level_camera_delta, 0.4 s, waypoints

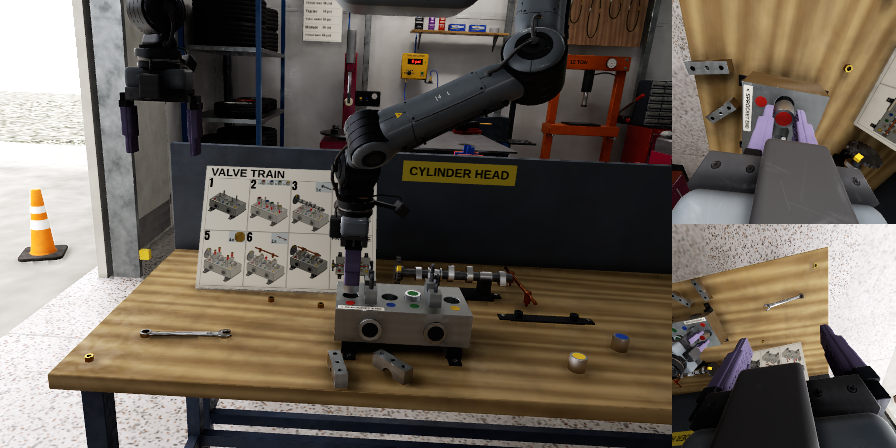R -278 126 838, 0 100 0, -100 0 4, 94. L 46 369 907, 0 100 0, 4 0 100, 29. Base. Camera 495, 1 28 96, 100 -4 0

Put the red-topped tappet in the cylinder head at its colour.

R500500500 L501504501500500500471 B500500500
